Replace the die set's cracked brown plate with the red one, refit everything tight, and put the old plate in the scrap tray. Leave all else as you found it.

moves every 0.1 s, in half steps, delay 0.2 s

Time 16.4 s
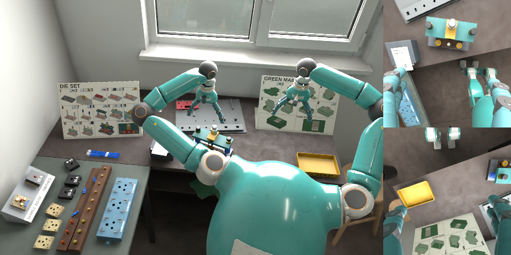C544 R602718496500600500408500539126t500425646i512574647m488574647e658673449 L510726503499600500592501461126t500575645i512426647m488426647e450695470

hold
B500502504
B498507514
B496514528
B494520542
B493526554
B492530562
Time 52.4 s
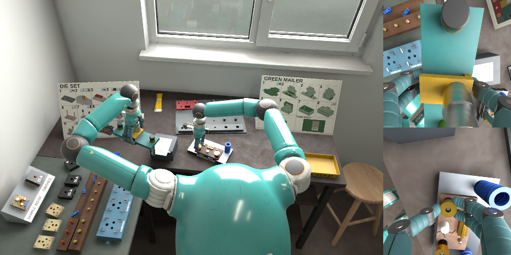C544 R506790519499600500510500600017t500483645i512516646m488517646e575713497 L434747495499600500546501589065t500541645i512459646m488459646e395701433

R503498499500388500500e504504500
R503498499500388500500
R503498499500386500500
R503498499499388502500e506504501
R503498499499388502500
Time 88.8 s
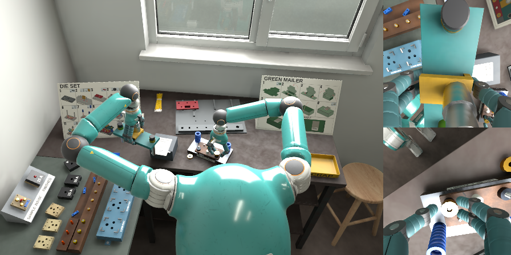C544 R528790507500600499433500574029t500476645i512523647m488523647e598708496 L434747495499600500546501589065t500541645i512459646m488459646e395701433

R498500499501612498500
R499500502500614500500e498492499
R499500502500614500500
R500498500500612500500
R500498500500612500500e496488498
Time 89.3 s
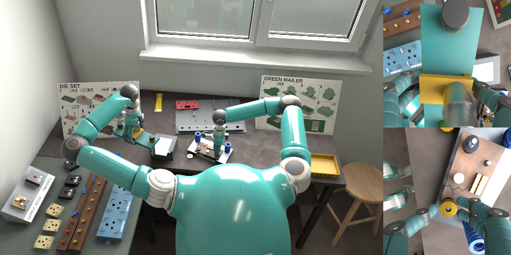C544 R528790508500600500530500595030t500476645i512523647m488523647e597706496 L434747495499600500546501589065t500541645i512459646m488459646e395701433

R501498503501612498500
R501500503501612498500
R502502501500604500500
R502500501502566501500e498494499
R501498498500526500500
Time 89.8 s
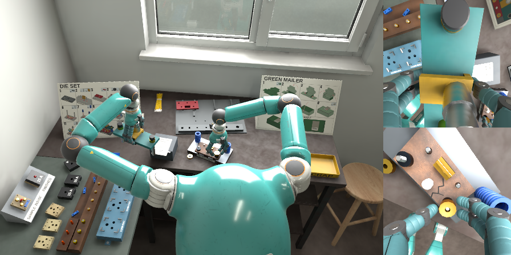C544 R528790508500600499597500525030t500476645i512523647m488523647e596705496 L434747495499600500546501589065t500541645i512459646m488459646e395701433

R501498498500504500500
hold
hold
Rt500503500i500495500m500495500
R501500498500498500500t500504500
R501500498500492500500t500504501i500495500m500494500
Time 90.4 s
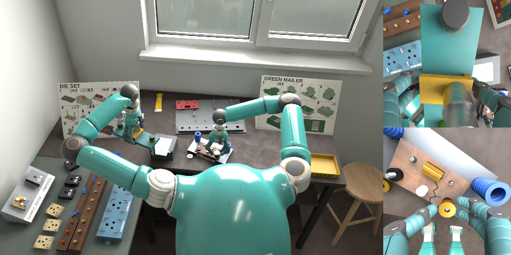C544 R528790508500600500599500514028t500477645i512522647m488522647e596704495 L434747495499600500546501589065t500541645i512459646m488459646e395701433

R501500498500480500500t500499500i500494500m500494500
R501498498500450500500i500494500m500494500
R501498498500420500500t500504499i500498499m500498499e504502500
R499500497501400503500t500511497i500494497m500494497
R498500499501392503500t500516494i500490495m500490495
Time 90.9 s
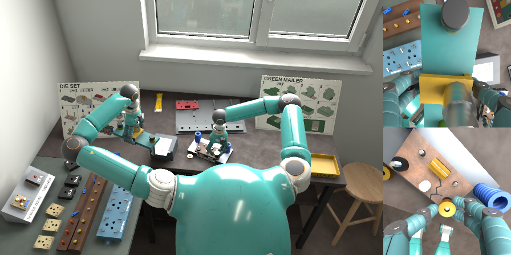C544 R528790508500600500588500547020t500478645i512516647m488515647e597705496 L434747495499600500546501589065t500541645i512459646m488459646e395701433

R501498498500388500500t500511496i500491496m500491496e502506501
R501498498500388500500t500512496i500490496m500490496
R501498498500386500500t500513495e504502500
R502498496499386502500t500514495i500489496m500489496
R502498496500386500500i500488496m500488496
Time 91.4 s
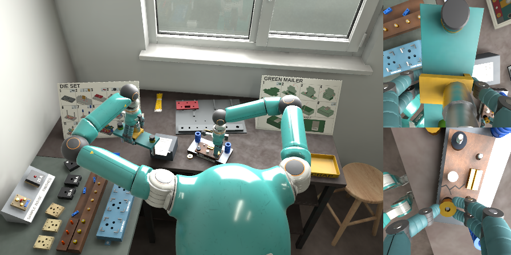C544 R528790508500600500506500600017t500481645i512516646m488515646e598707496 L434747495499600500546501589065t500541645i512459646m488459646e395701433

R502498496500388500500t500514494e504504500
R502498496500386500500
R502498496499386502500m500487495
R503498497499388502500e504502500
R503498497500386500500
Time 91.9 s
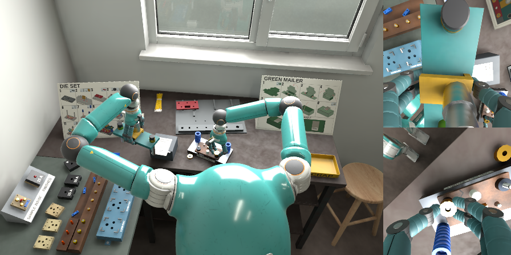C544 R528790508499600500417499555017t500482645i512516646m488516646e599709496 L434747495499600500546501589065t500541645i512459646m488459646e395701433

R503498497500386500500
R503498497500386500500e500502500
R503498497500386500500
R503498497501386498500
R505498498501386498500
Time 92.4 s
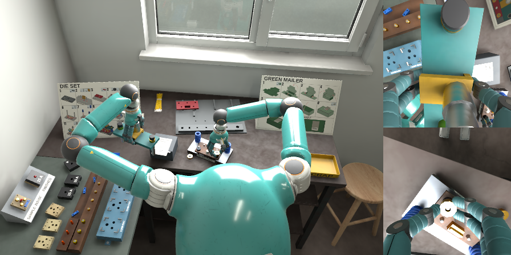C544 R528790508499600500410499456017t500482645i512516647m488516646e599710496 L434747495499600500546501589065t500541645i512459646m488459646e395701432

R505498498500386500500e500502500
R505498498498386499500
R504498500500388500500
R504498500500386500500e500502500
R504498500500386500500
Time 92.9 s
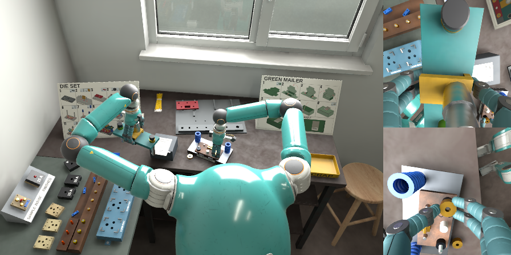C544 R528790508499600500493500400017t500482645i512516647m488516646e600712496 L434747495499600500546501589065t500541645i512459646m488459646e395701433

R504498500501386498500
R504498502502386501500e500502500
R504498502502386501500
R502498501500396500500
R502498501500434500500
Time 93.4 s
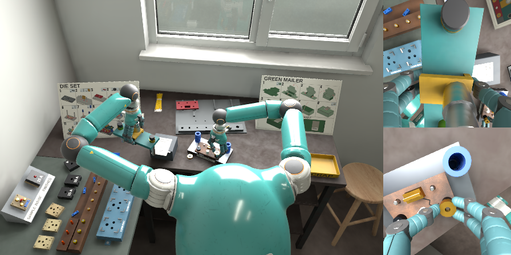C544 R528790508499600500583501444017t500482645i512515646m488515646e600713496 L434747495499600500546501589065t500541645i512459646m488459646e395701432

R504498502500476500500
hold
hold
R501498503502504501500t500511496i500491497m500491497
R501498503502512501500t500504499i500497499m500497499
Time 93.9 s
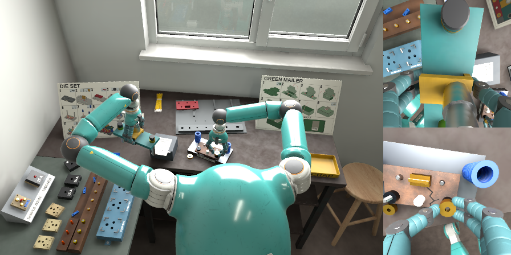C544 R528790508500600499596500471017t500481645i512515646m488515646e600714496 L434747495499600500546501589065t500541645i512459646m488459646e395701433

R503498503501548498500t500499500i500501500m500501500e500492500
R503498503501588498500t500498500i500502500m500502500
R504498502500610500500t500497500i500503500m500502500e503492499
R504498500500614500500t500497500i500504500m500502500
R503500497500614500500m500501499
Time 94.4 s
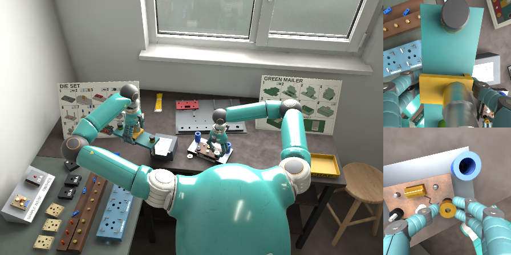C544 R528790509500600500567500426023t500479645i512518647m488519647e600712496 L434747495499600500546501589065t500541645i512459646m488459646e395701433

R502500496500614500500t500500499e496494500
R503500499500614500500t500501500m500500499
R503498497500612500500i500503500m500502500
R503500497500614500500e498494499
R502500496501614498500i500502500m500501500
